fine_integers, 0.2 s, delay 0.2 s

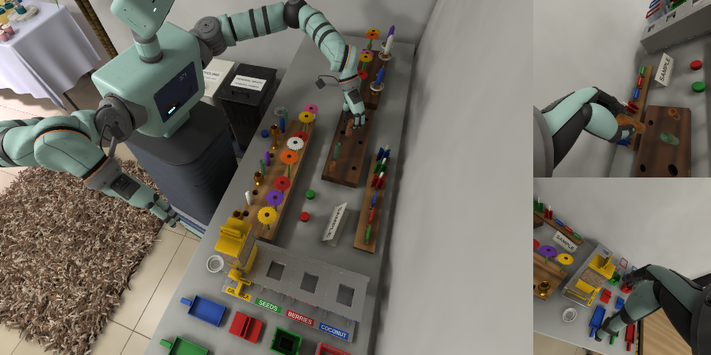R 430 -366 392, -2 6 -100, 100 -2 -2, 81, tips 13 -10 103, 18 89 104, 3 90 105. L 646 205 218, -1 0 -100, -88 47 1, 13, tips 13 -27 104, 17 -52 105, 3 -51 105. Base. Camera 793 -448 898, -34 43 -84, 85 53 -7
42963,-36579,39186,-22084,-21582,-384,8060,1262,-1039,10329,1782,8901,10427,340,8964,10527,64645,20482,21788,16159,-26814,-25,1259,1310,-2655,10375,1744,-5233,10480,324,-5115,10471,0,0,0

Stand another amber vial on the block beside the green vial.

42889,-36524,39226,-22088,-21583,-374,8060,1258,-1031,10331,1784,8896,10429,337,8960,10529,61923,25494,14575,13927,-28144,17,0,1387,-3797,10024,1732,-4545,10267,353,-4812,10327,-6,-12,-6
